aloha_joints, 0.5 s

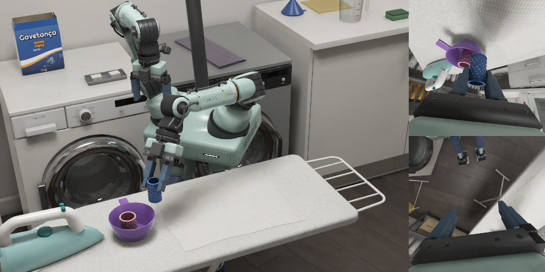R joints -46 18 0 75 -20 94 44, 297 14 1111, 0 0 -100, 0 100 0, 94. L joints 19 43 62 63 -75 62 28, 598 164 1011, 60 -6 -80, 9 100 0, 37. Torso joints 270. Camera 1901 891 2002, -80 -35 -49, -39 92 -3
[0.339, 0.750, 1.079, 1.102, -1.307, 1.079, 0.485, 0.39, -0.806, 0.322, -0.004, 1.316, -0.354, 1.644, 0.773, 1.00, 0.270]

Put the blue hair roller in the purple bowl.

[0.091, 0.897, 0.993, 0.791, -1.367, 1.145, 0.431, 0.35, -0.806, 0.323, -0.004, 1.315, -0.354, 1.644, 0.773, 1.00, 0.270]
